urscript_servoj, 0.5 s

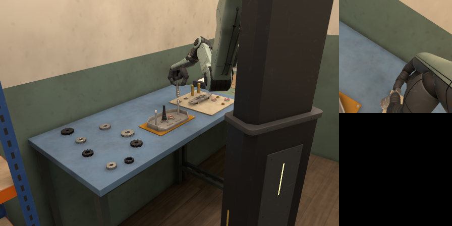R joints 20 20 88 31 -85 -39, 653 -78 116, -5 12 -99, 90 43 1, 0, tips 22 41 128, 25 67 131, 8 54 76, -13 51 67. Torso joints 778. Base. Camera -642 552 593, 83 -37 -40, -42 -91 -2
servoj([0.3502, 0.3573, 1.5396, 0.5352, -1.4911, -0.6833])
rq_move(255)
set_thumb([0.022, 0.041, 0.128])
set_index([0.025, 0.067, 0.131])
set_middle([0.008, 0.054, 0.076])
set_ring([-0.013, 0.051, 0.067])
set_torso([0.778])
set_base([0.000, 0.000, 0.0000])

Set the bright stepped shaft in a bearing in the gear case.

servoj([0.2676, 0.1014, 1.8974, 0.5126, -1.5653, -0.5877])
set_thumb([0.023, 0.048, 0.125])
set_index([0.026, 0.060, 0.127])
set_middle([0.008, 0.053, 0.076])
set_ring([-0.013, 0.052, 0.067])
set_base([0.000, 0.000, -0.0006])
